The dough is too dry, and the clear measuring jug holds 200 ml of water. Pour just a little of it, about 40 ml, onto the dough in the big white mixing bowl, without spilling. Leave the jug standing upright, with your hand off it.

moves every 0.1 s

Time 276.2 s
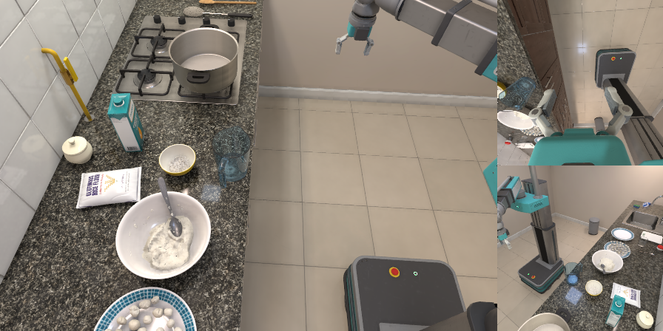C554 R576652463501600500600499494070e591603444

R500500500500500500460
R497500498501499500460
R493500494502496501460
R485500487503492502462
R475499480505487504500
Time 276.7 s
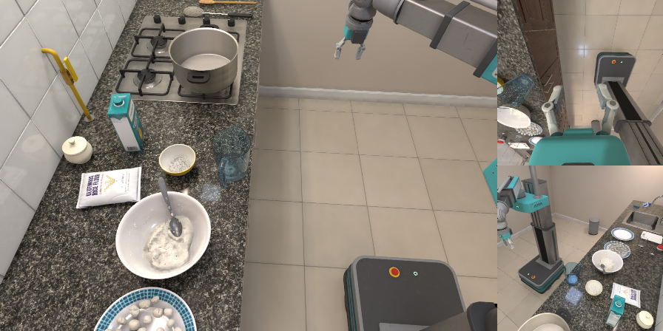C554 R571652459498600504600501502045e589603440

R469499475507484504500
R467498473507483504500
R467498473507483505500
R466498473507483505500
R465497472507484505500
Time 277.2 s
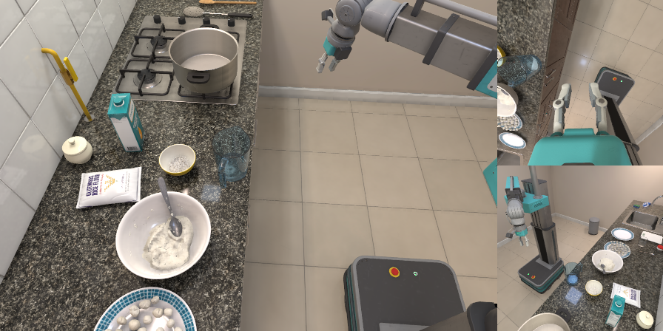C554 R553651445487598515594507534027e579603423

R465497471507484505500
R465496470507483505500
R465496469507483504500
R464496468507483504500
R463495467507483505500
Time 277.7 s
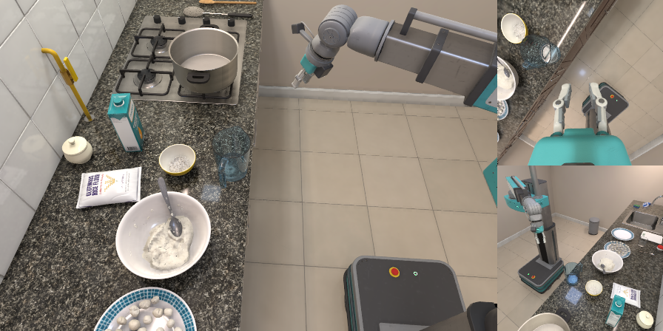C554 R534649428474594522578507562027e569603406

R463495466507484505500
R463495465507484505500
R464495465506483505500
R465494465506483505500
R465493464506484504500
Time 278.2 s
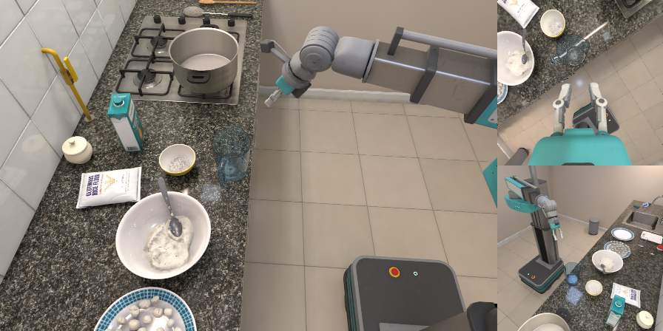C554 R514647408459588523555504584027e558604389

R465493463507484504500
R466494463507484505500
R467495463506484505500
R473495469505487503500
R481496479504491502500
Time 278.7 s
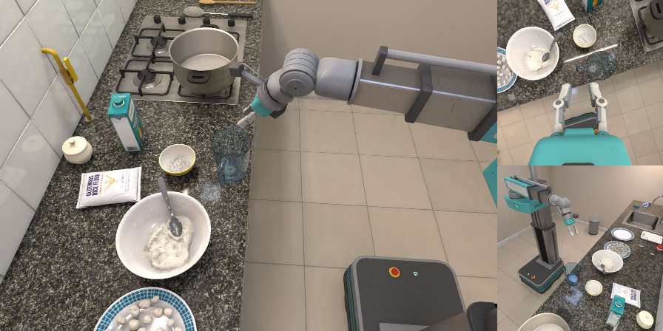C554 R497644390448583520531496595027e548603374

R491497489502495502500
R497499497
hold
hold
hold
R501502500
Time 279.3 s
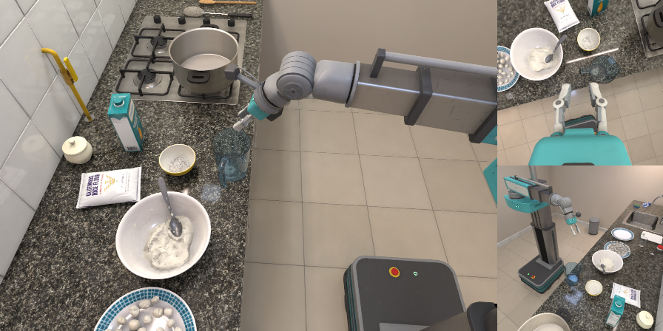C554 R496643388446582520528496596027e546603372

R501505500
R500509500e500509500
R500512500e499512500
R500517500e499517500
R500521500e499520500
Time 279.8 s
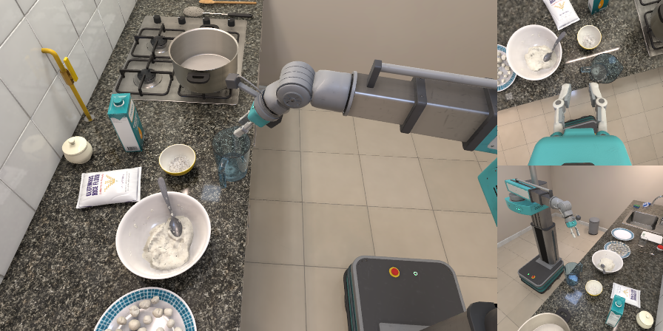C554 R496650388446582520528496596027e547609372

R500525500e498522501
R500528500e497522501
R500529500e497522501
R500528500e498522501
R500526500e499522500
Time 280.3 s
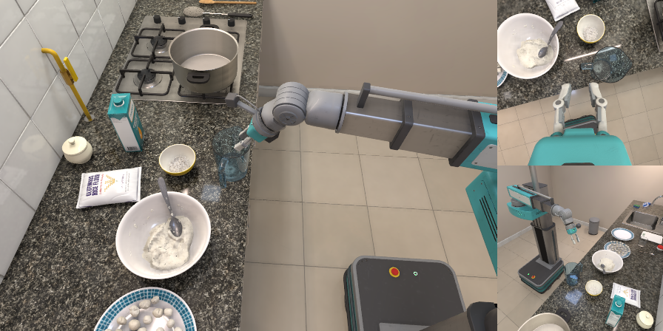C554 R496663388447583519528496596027e546621372

R500527500e499522501
R500527500e499522501
R500527500e499522501
R500527500e499522500
R500527500e499522500
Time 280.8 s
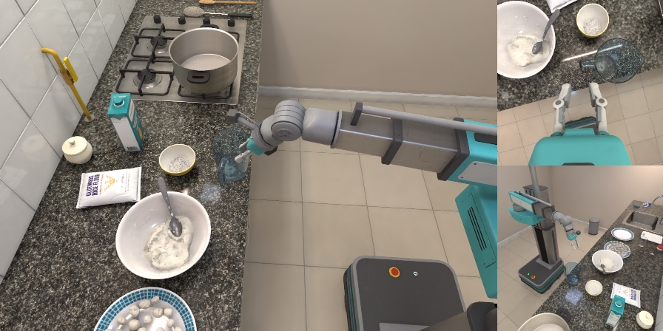C554 R496676388447583519528496596027e546634372

R500527500e499522500
R500527500e499522500
R500527500e499522501
R500527500e499522501
R500526500e500522500
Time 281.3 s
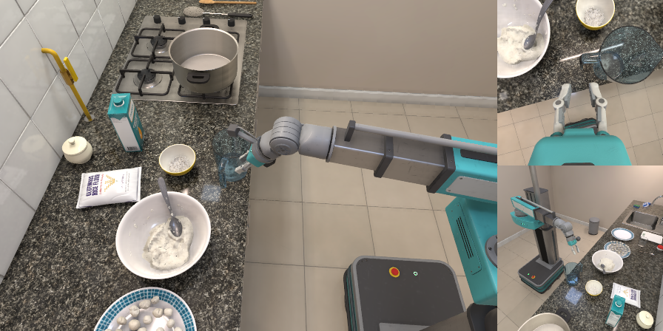C554 R496688388447583519528496596027e546646372

R500527500e499522501
R500527500e499522500
R500527500e500522501
R501526500e500522500
R500527500e500522501
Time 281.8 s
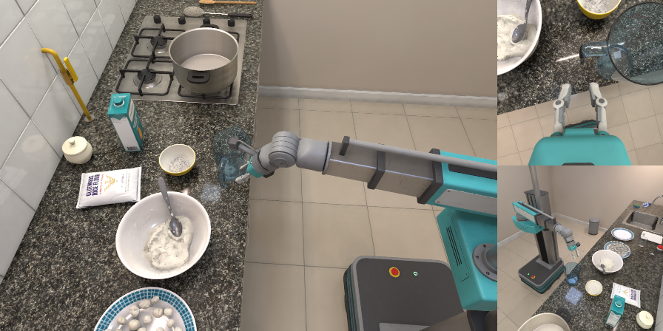C554 R496701388447583519528496596027e546659372

R500526500e499522501
R500526500e500522500
R500525500e500522500
R500523500e501522500
R500519500e502521500
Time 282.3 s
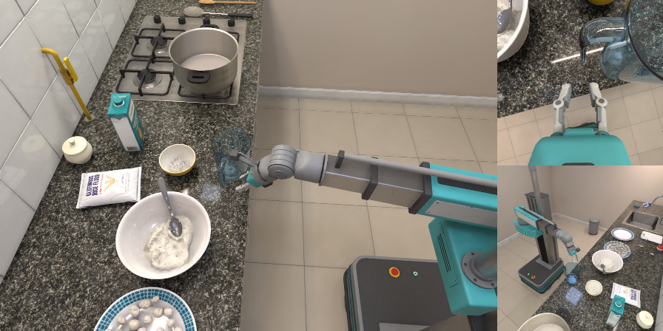C554 R496713388446582519528496596027e546671372

R501513500e501514500
R500507500e500508500
R500503500
hold
hold
hold
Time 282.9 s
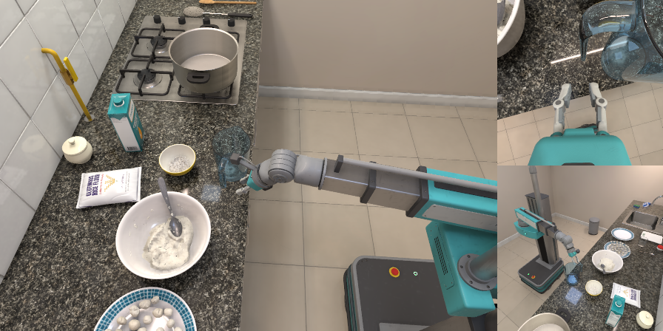C554 R496716388446582520528496596027e547676372

R498500504
R496500508
R489500510
R483500509
R480500508
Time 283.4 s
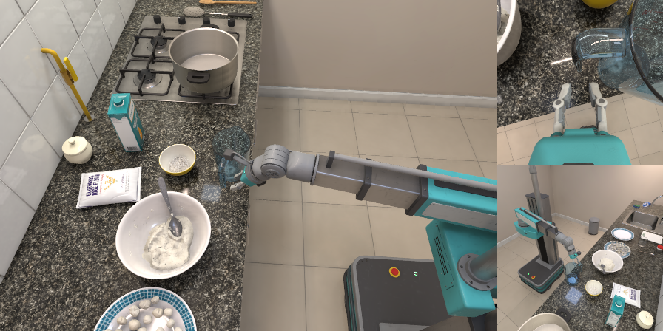C554 R490716392446582520528496596027e542676375

R480500507
R482499505
R484500504
R489500503
R493500502
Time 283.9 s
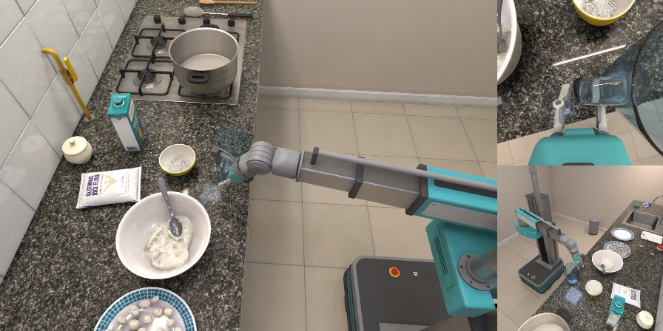C554 R482716394446582520528496596027e533676378

hold
R499499501500500500473
hold
R500500500
hold
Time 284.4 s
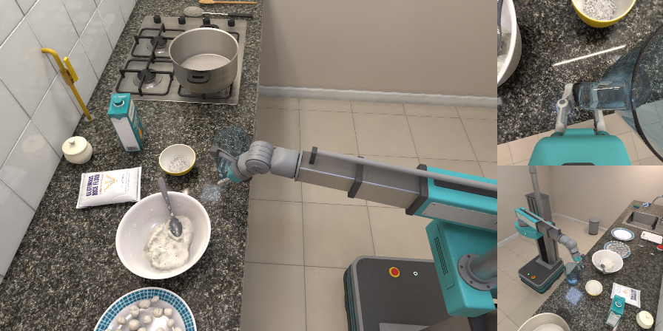C554 R482716395446582520528496596014e532676378

hold
hold
hold
hold
hold
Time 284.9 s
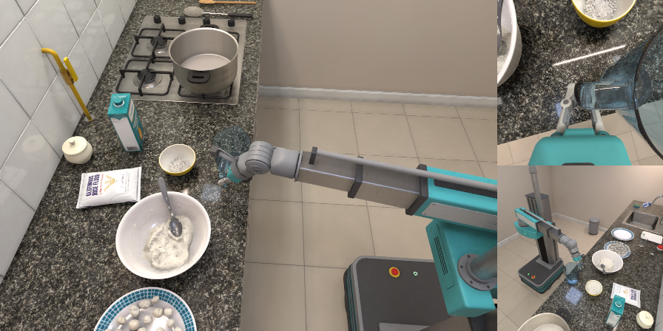C554 R482716395446582520528496596010e532676378

hold
R501497500
R501492500e500492500
R500484500e500485500
R500476500e501480499
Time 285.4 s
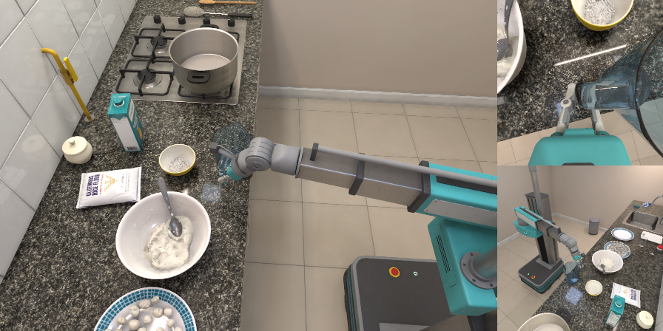C554 R481711395446582519528497596010e532672378

R501469500e503477498
R501471500e503478498
R500471500501500498500e501478498
R500472500e500478499
R501472500e501478499
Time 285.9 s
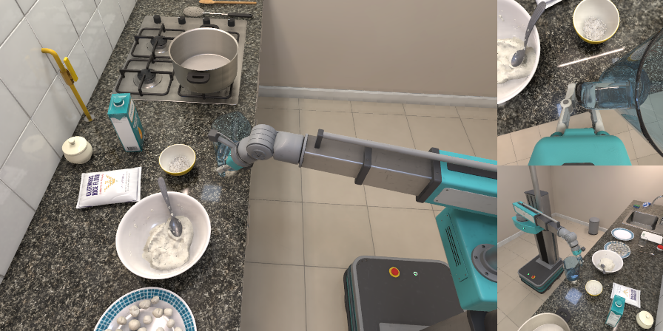C554 R482698395444581520528496596010e533660378

R501475500e499478500
R500482500e497481500
R500491500501500498500
hold
hold
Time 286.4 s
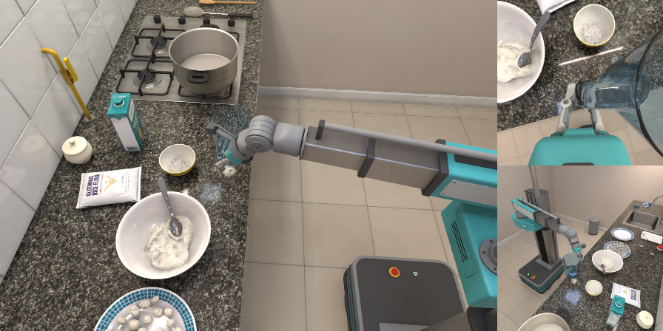C554 R482692395446582519528496596010e532652378

hold
hold
R501499498
R501499496500499500500
R501499491499499500500
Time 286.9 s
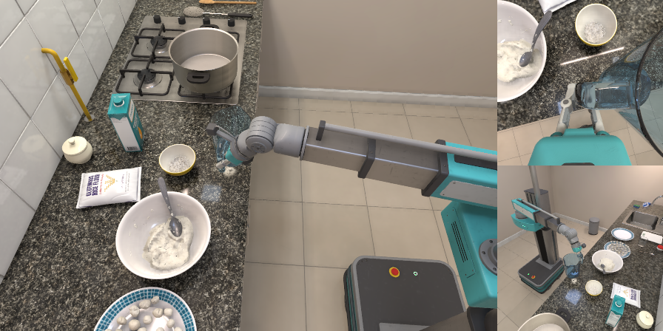C554 R482692393446582518527497596010e532652378

R502499487498498501500
R503499482497497501500
R504499479496496501500
R505499474495496501500
R507499470494495501500
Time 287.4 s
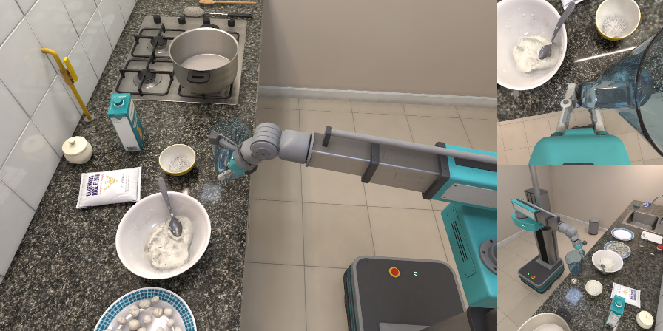C554 R484692382443582507521506597010e535652373

R508498468493495501500
R508498469493495501500
R508498469494495502500
R509498469494495502500
R509498469493495501500
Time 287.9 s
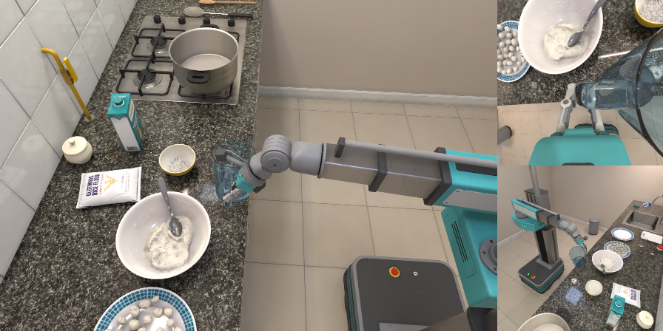C554 R488691365441580490512521597010e541652365

R509497470493495500500
R508497470493495500500
R508496471493495501500
R507497471493494501500
R507497471493495500500
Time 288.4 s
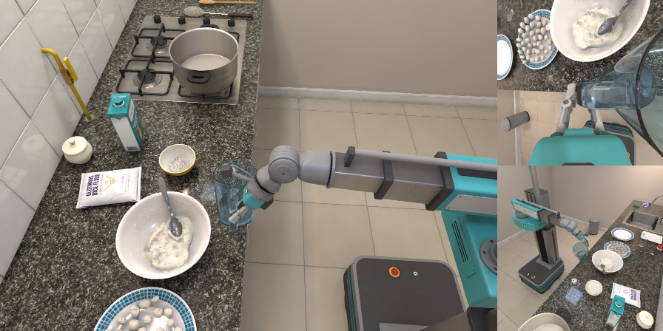C554 R492690349442577472502535594010e545652359

R505496471493495500500
R504495471493495500500
R503495472493495500500
R502494473493495500500
R500494473493496500500
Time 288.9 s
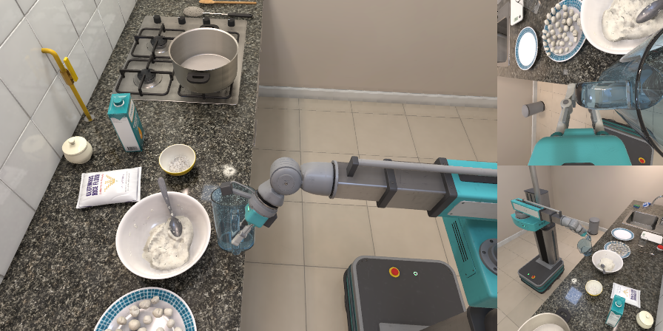C554 R494687333446572456494549587010e545652352

R497494473493496500500
R494494474492496499500
R492494474492495499500
R490493475493496499500
R487493476493496500500
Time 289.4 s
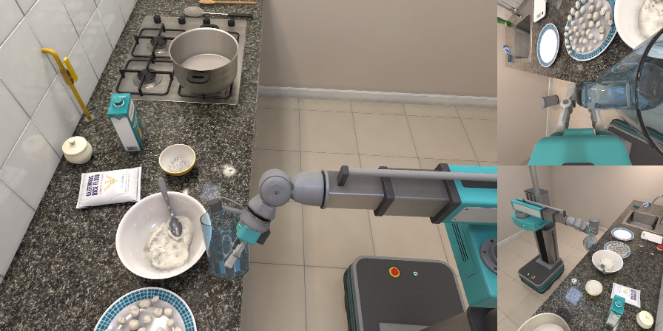C554 R489684319451565442489561578010e539652346

R484493478493497499500
R481493479493497499500
R479493480493497499500
R477493482493497499500
R474494484494498499500
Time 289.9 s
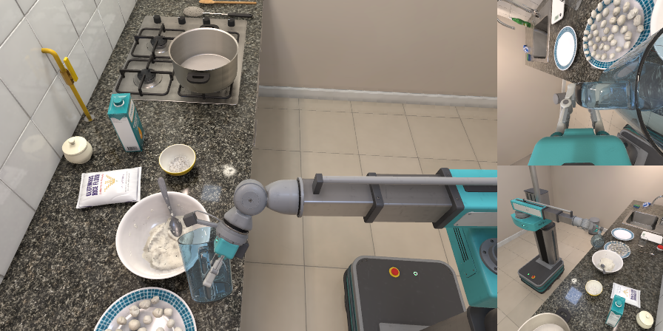C554 R478680308456558431487572568010e526652341

R473494485494498499500
R472493486494498499500
R472493487494498499500
R474494489495498500500
R477495492496499500500
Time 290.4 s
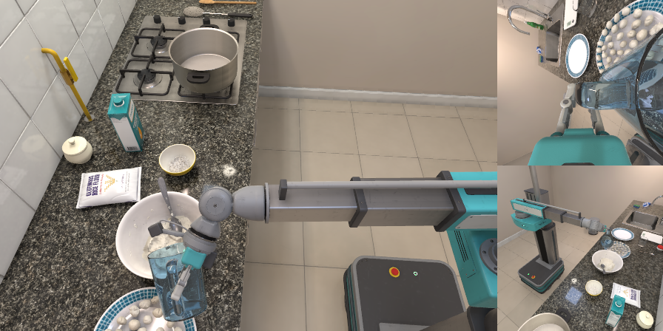C554 R463676300460551424486579560010e509652337

R482496494496499499500
R487497495497499499500
R491498497498499500500
R495498498
R498499499499500501500
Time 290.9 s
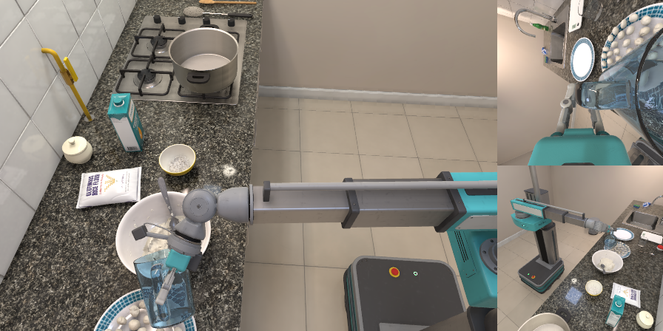C554 R457675298462548421486581556010e501652336

R500500500
hold
hold
hold
hold
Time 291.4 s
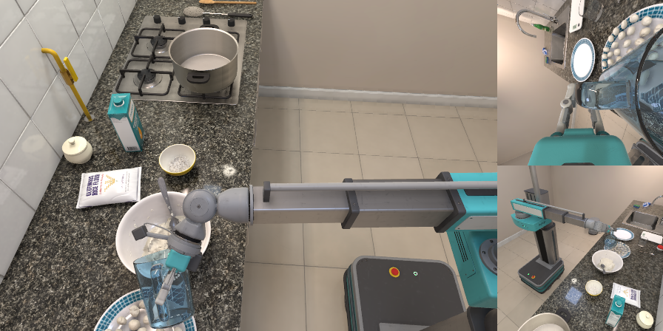C554 R457675298461547421486582556010e501652336

hold
hold
hold
hold
hold
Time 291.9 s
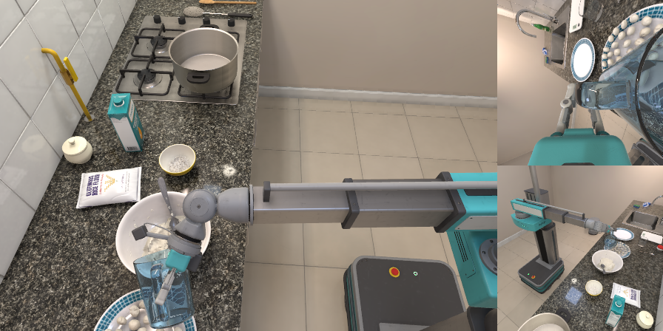C554 R457675298461547421486582556010e501652336

hold
hold
hold
hold
hold
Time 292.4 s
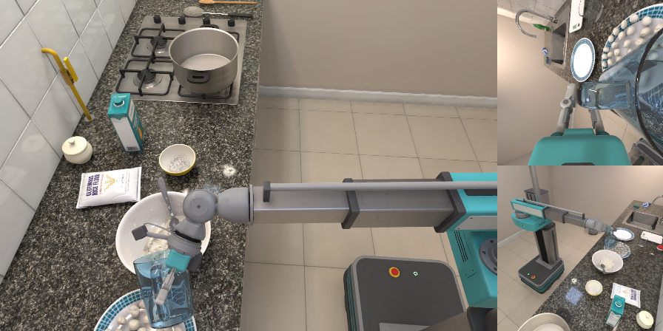C554 R457675298461547421486582556010e501652336

hold
hold
R499497508497500500500
R497493517495500499500
R495492523494500499500
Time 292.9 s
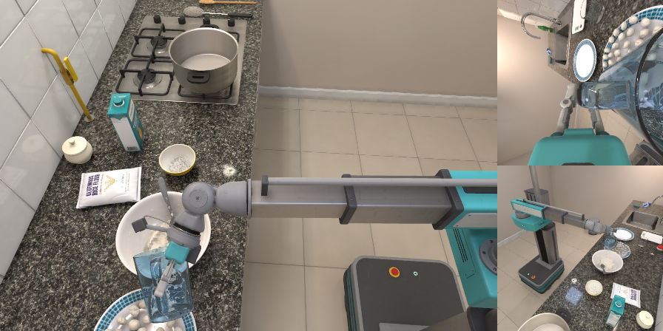C554 R456673303462544419487585552010e500652340

R495491522494500499500
R496492518493500499500
R497492515493500499500
R498493510495500499500
R499494506497500499500
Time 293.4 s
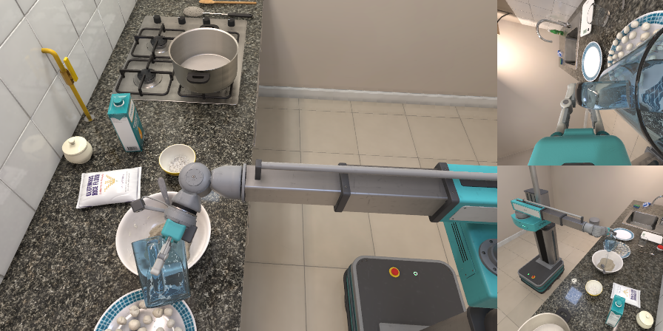C554 R454670311463535414489590542010e498652350

R500496503498500499500
R500498502
hold
hold
hold
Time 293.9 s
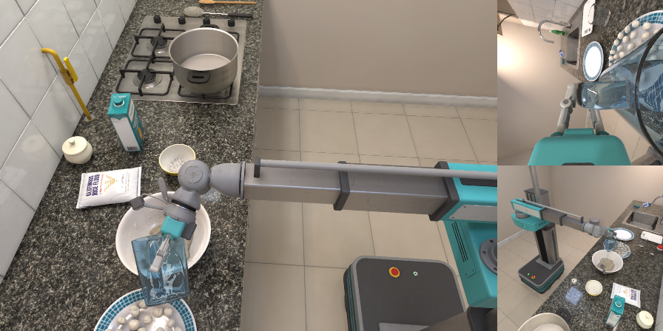C554 R454669311463535414490591541010e497652351

hold
hold
hold
hold
R501500499
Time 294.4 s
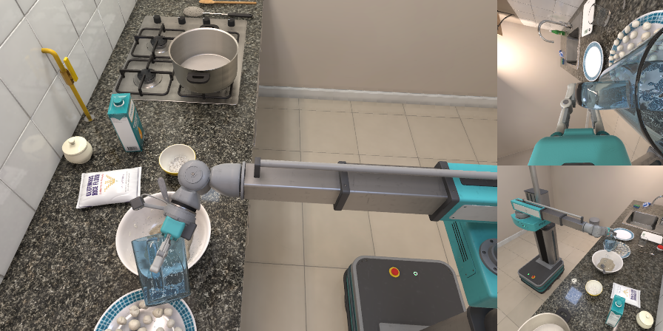C554 R454669311463535414490591541010e497652351

R502502496502500501500
R503506492504500502500
R504509485507500502500
R505510480509500502500
R506509477508500502500
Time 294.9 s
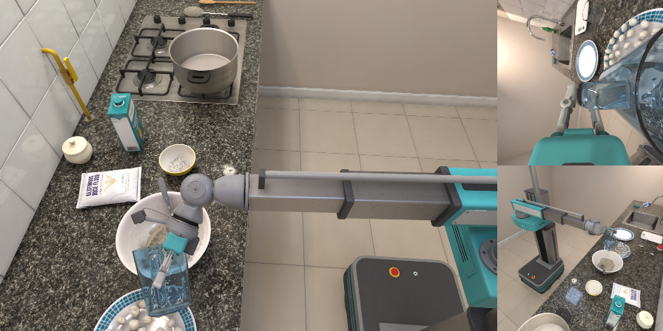C554 R456673304462543418487585550010e499652344

R506508479507500502500
R504506485505500501500
R503503492
hold
hold
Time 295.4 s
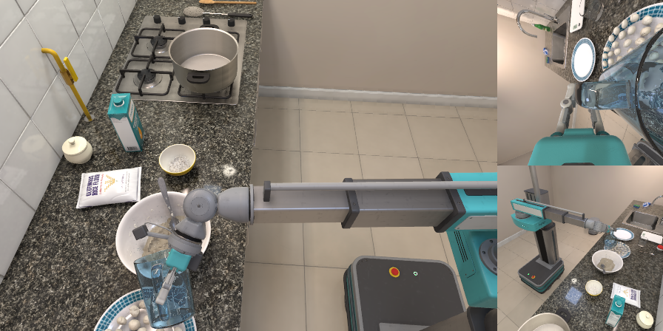C554 R458675298461547421486582555010e502652337

hold
hold
hold
hold
hold
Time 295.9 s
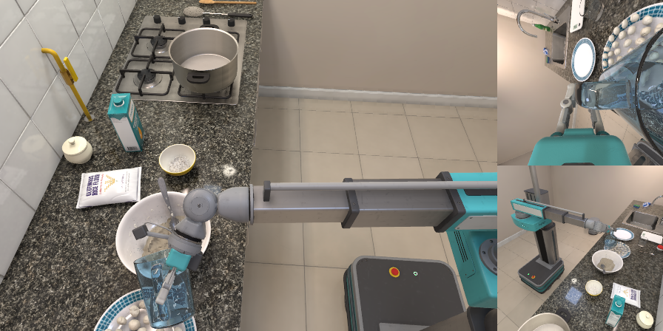C554 R458675298461547421486582555010e501652337

hold
hold
R502500500501500501500
R504501501
R508502503502501501500
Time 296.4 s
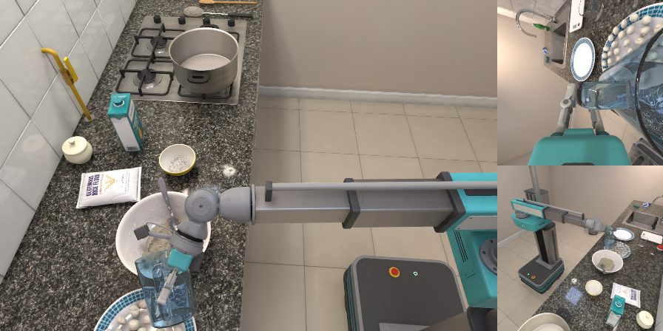C554 R459675299461548421485581556010e502652337

R513503505503501501500
R518504507504501501500
R522504509504501501500
R526505511505502501500
R529506513506502502500
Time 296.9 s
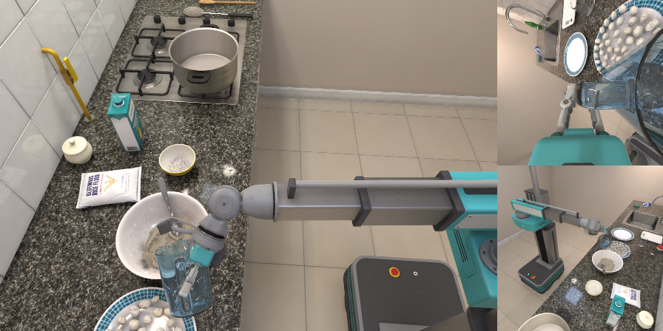C554 R470678303458553426486577563010e513652338

R529506514507502502500
R528507516507502501500
R527507517507502501500
R526507518507503501500
R523507519507503501500
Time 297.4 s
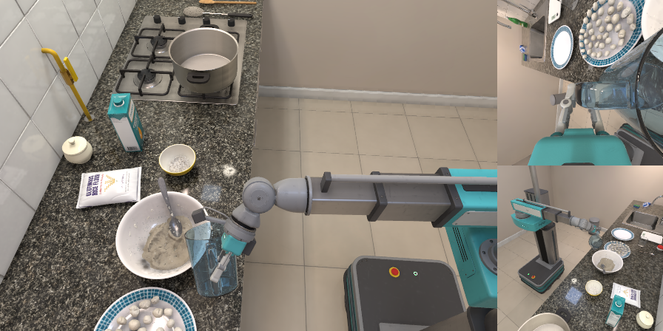C554 R484682312453560435487568572010e531652342

R520507521508503501500
R517507523508503502500
R516507524508504502500
R513507525509504501500
R509507526509504501500
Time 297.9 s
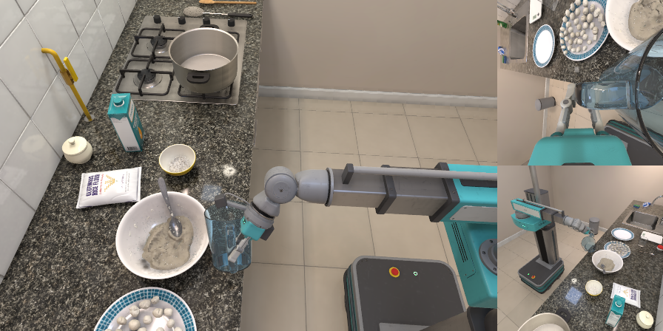C554 R492685325448568448491556582010e542652348

R506506527509504501500
R505506527508504500500
R502505528509505500500
R500505528509505500500
R499505528509505501500
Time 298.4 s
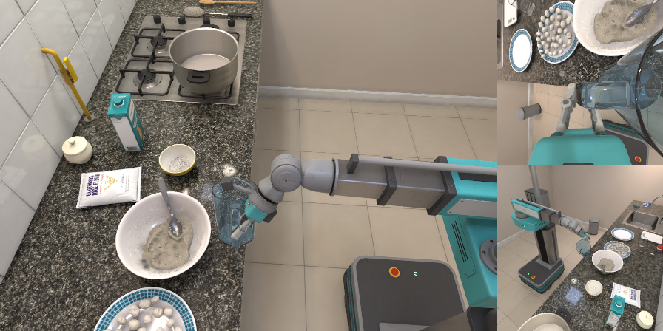C554 R493688340444574464498543590010e546652354

R497505529509505501500
R496504529508505500500
R495504530508505499500
R494503529509504499500
R493503529509504500500
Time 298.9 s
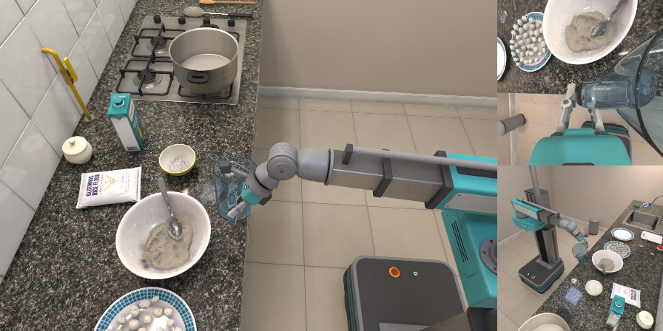C554 R490690356441578480505529596010e544652361

R493503530509505500500
R493503530508505499500
R492502530508505499500
R492501531509505499500
R493501531509505499500
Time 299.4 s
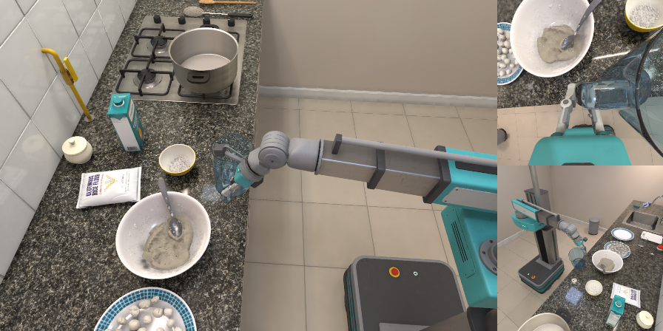C554 R486692373441581497515515598010e540652368

R493501530509505498500
R494500531509505498500
R494500531508505498500
R496500528507504499500
R497500524507503499500
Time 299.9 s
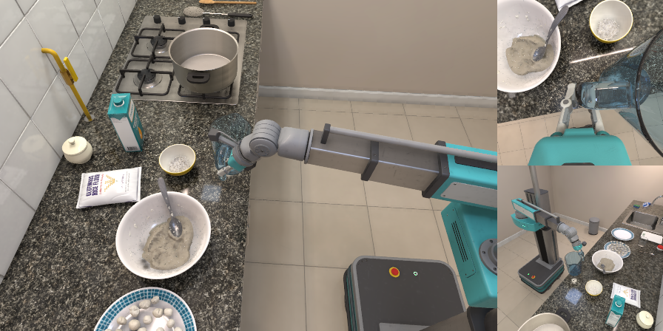C554 R483692388444582512523501597010e535652375

R498499519506502499500
R499499514505502499500
R499499510
R500499506502501499500
R500499502502501499500
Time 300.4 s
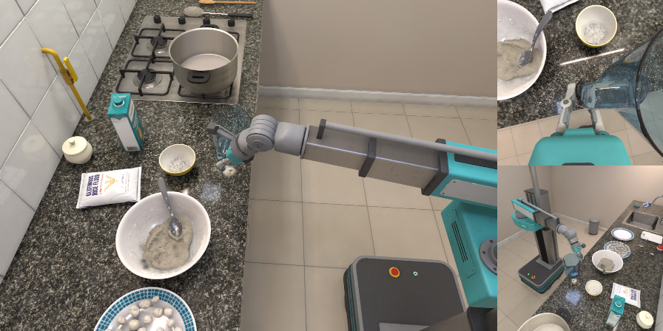C554 R482692395445582518526496597010e533652379

hold
hold
hold
hold
hold
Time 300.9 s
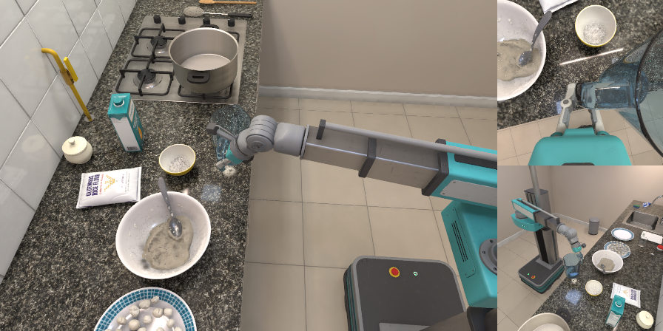C554 R482692394446582519526495596010e532652378

hold
hold
hold
R501500500502500500500
hold
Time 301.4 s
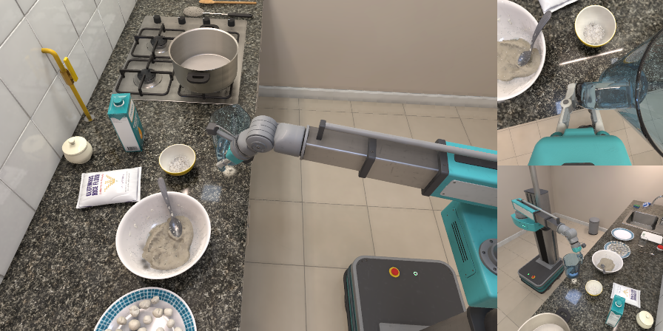C554 R482692394445582519526494596010e533652378

hold
hold
hold
hold
R500504500e500505501
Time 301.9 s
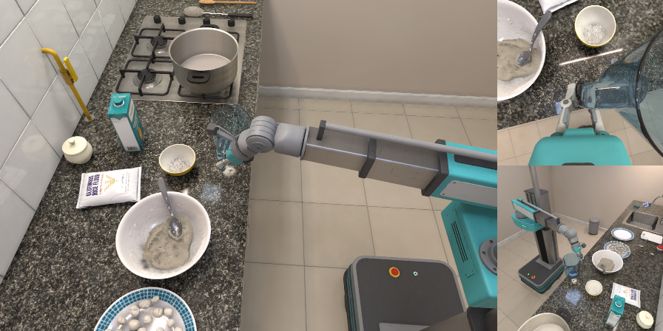C554 R482692394445582519526494596010e533652378

R500512500e500513501
R501520500e500519501
R501526500e499522501
R501528500e497523501
R500528500e497522501
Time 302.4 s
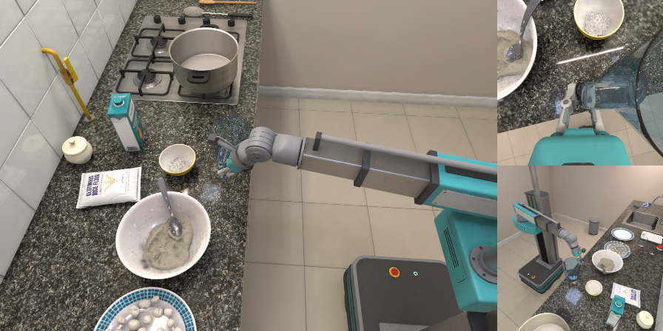C554 R482704394447582519526495596010e532662378

R500527500e499522501
R500525500e500522500
R501523500e501522500
R501519500e503522499
R501511500e502514500
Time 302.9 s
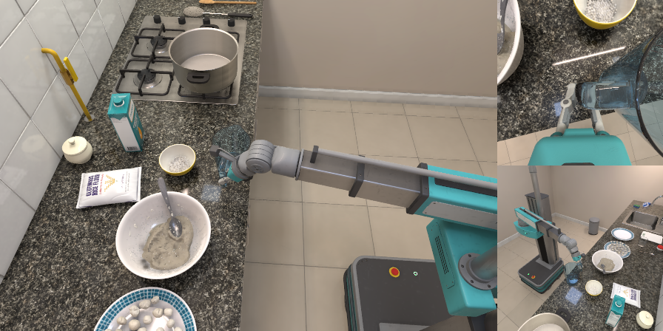C554 R482715394445582519526495596010e533674378

Re500505500
hold
R500499500
hold
hold
